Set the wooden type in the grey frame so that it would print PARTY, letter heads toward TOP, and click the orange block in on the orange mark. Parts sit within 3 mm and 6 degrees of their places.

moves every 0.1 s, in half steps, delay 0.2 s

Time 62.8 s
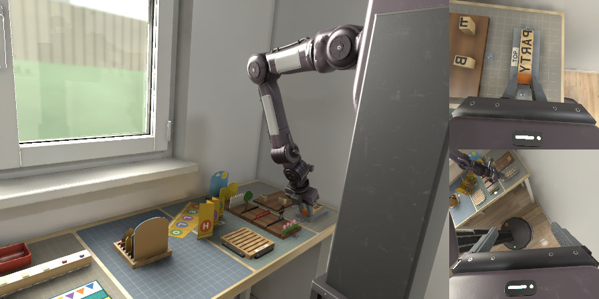C513 R684505413468584543593519532110e688427308 L588614511539585537570500428027e531486494

L495518497
L495524497
L493526497
L493528497
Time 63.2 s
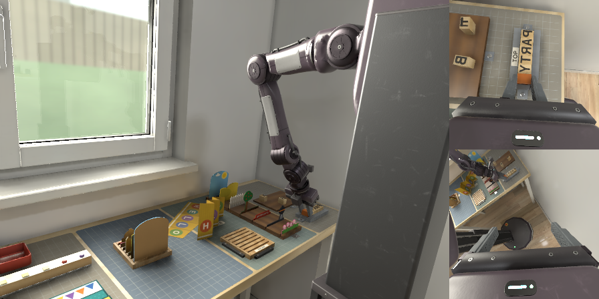C513 R684505413468584543593519532110e688427308 L588615511539584538570500429027e531487494

hold
hold
L494518499
L496508499
L496500499
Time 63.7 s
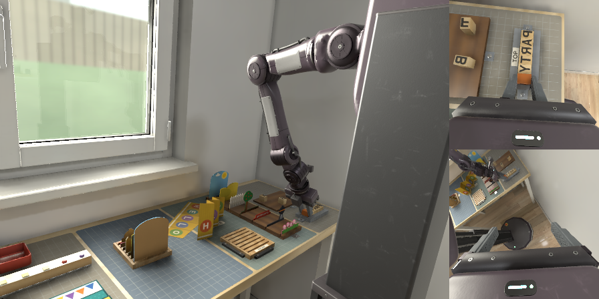C513 R685506413468584543593519532110e688427308 L588615511539583539570500429027e531487494

L496496501
L498494500
hold
hold
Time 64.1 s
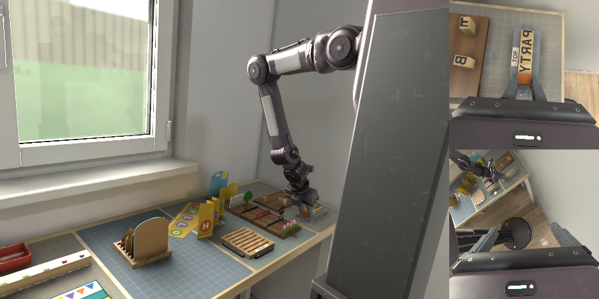C513 R684505414468584543593519531110e688427308 L588615511539584538570500428027e531487494

hold
L500498498500500500500
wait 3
L500498498500500500515
hold
hold
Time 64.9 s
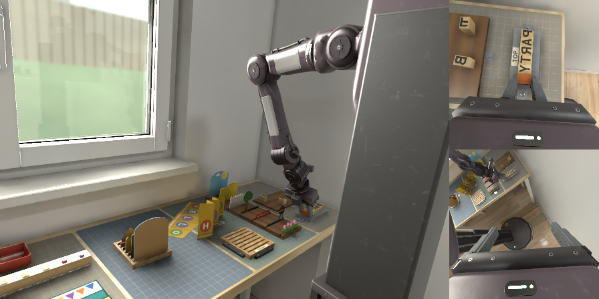C513 R684505414468584543593519532110e688427308 L588615511539584538570500428027e531487494

hold
hold
L498488498
L498474498498500500540
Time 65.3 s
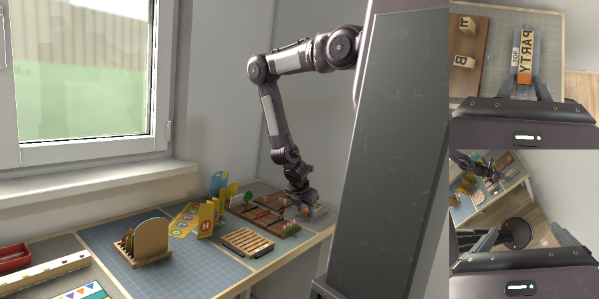C513 R684505414468584543593519532110e688427308 L588615511539584538570500428042e530487494

L497450496498500502540
L500426492500500502540
L507416482502500500540
L512420469
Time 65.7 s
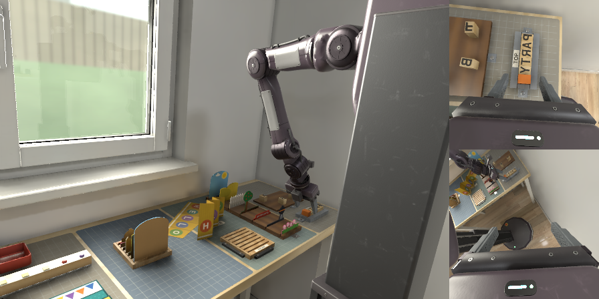C513 R684505414468584543593519532110e688427308 L588607511538585537570500429077e529476494

L512444469
L508472478
L504490489
hold
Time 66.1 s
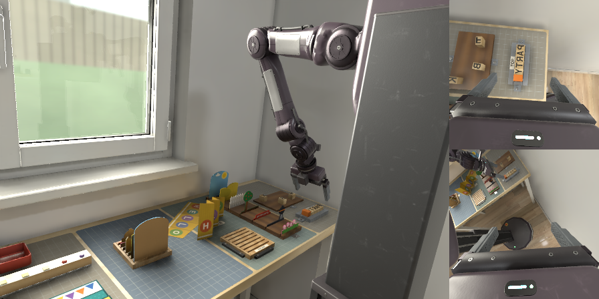C513 R684505413468584543593519532110e688427308 L590592505538585538570501429110e528466494

hold
hold
hold
hold
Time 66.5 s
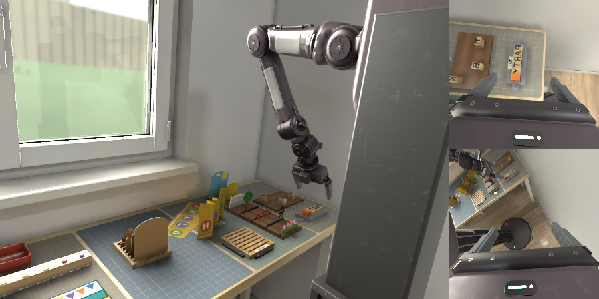C513 R684505414468584543593519532110e688427308 L590592505538585538570500429110e528466494

hold
hold
hold
hold
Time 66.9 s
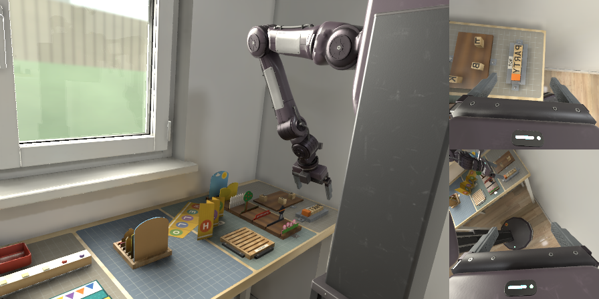C513 R684505414468584543593519532110e688427308 L590592505538585538570500429110e528466494

hold
hold
hold
hold
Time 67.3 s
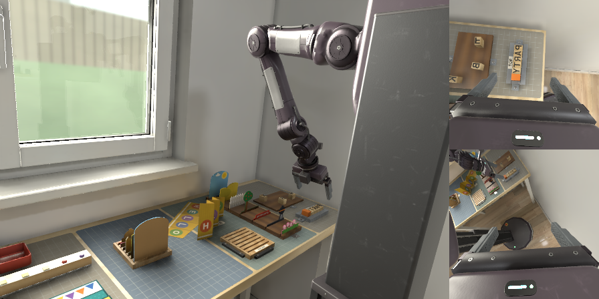C513 R684505414468584543593519532110e688427308 L590592505538585538570500429110e528466494

done
